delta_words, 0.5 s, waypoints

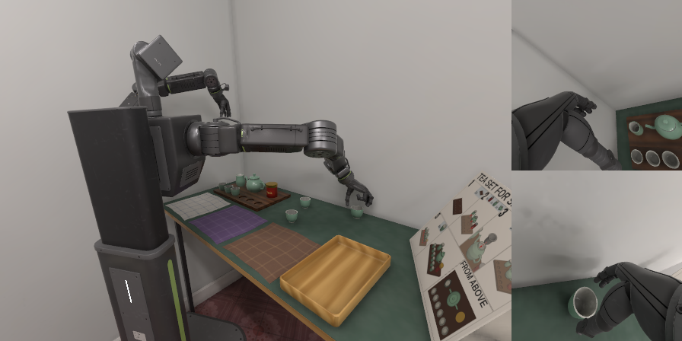R 398 420 906, -1 100 0, 99 1 -16, 65, tips 12 1 104, 20 78 105, 5 78 105, -9 34 55, -18 33 50. L -161 44 1256, 0 100 0, -30 0 -95, 81, tips 13 10 103, 18 -89 104, 3 -90 105, -11 -90 102, -24 -88 86. Base. Camera 483, -2 27 96, 100 6 0

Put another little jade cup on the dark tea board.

R left 1 down 29 away 3 tipright 1 open 1t500500500i500500500m500500500r500500500l501500500 L right 0 tipaway 0 B500500500
